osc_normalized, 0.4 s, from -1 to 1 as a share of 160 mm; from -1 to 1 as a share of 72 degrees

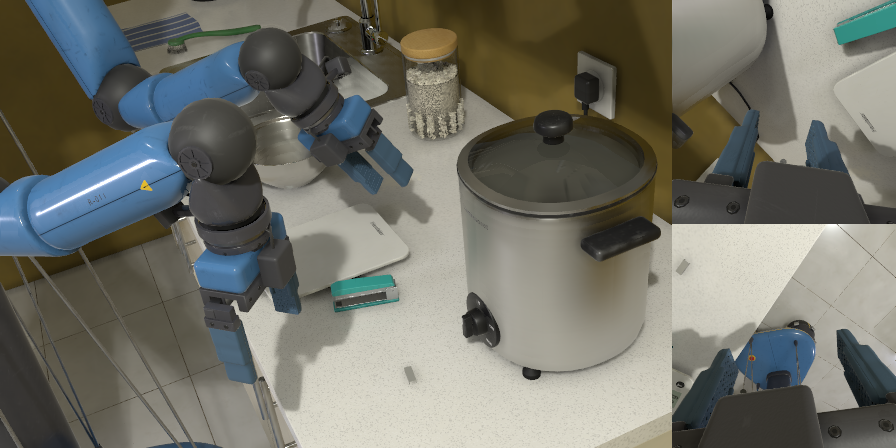R 617 -165 189, 0 0 -100, 0 -100 0, 94. L 627 167 175, 47 25 -85, -88 20 -43, 46. Camera 1003 -679 726, -40 73 -55, 91 38 -15

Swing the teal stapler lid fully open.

[0.000, 0.000, 0.000, 0.000, 0.000, 0.000, -1.00, -0.138, -0.122, -0.128, 0.382, 0.007, -0.414, 0.26]
